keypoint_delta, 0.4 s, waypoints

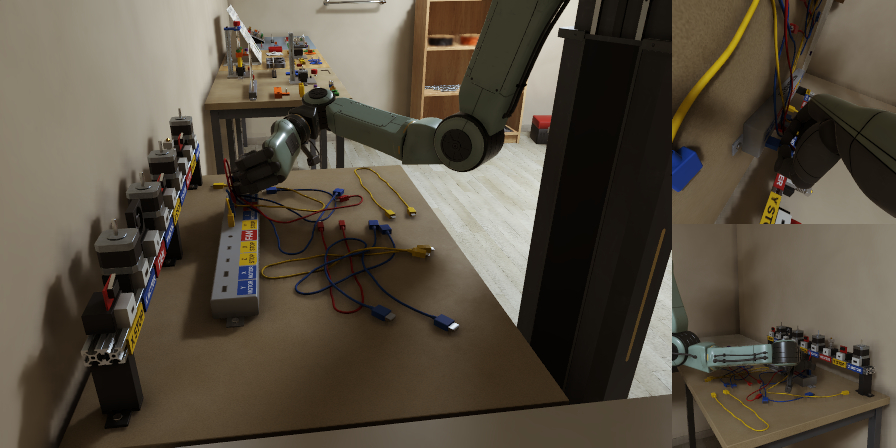R -206 371 954, -91 36 -23, 26 4 -97, 0, tips 22 46 128, 25 64 131, 8 53 86, -13 49 76. Base. Camera 434, 0 43 90, 100 1 0

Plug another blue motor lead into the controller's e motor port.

R501512500499501505501501496t502509495i502491495m500500498r500501498 B500500500
